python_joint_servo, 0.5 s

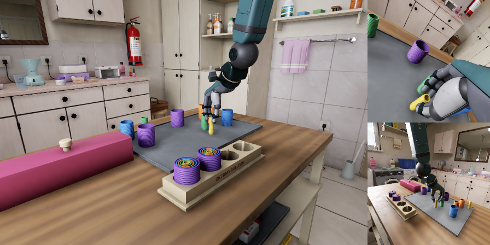R joints 14 65 101 -23 8, 611 -117 63, 3 8 -100, 94 -35 0, 19, tips 15 30 125, 24 64 125, 7 64 126. Torso joints 808. Camera 138 417 274, 72 -62 -30, -66 -75 -2
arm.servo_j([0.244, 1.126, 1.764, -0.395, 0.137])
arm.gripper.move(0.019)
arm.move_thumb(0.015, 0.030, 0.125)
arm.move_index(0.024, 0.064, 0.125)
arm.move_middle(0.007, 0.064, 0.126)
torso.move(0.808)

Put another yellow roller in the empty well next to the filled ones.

arm.servo_j([0.244, 1.136, 1.758, -0.401, 0.137])
arm.gripper.move(0.000)
arm.move_thumb(0.015, 0.038, 0.125)
arm.move_index(0.024, 0.057, 0.125)
arm.move_middle(0.007, 0.055, 0.126)
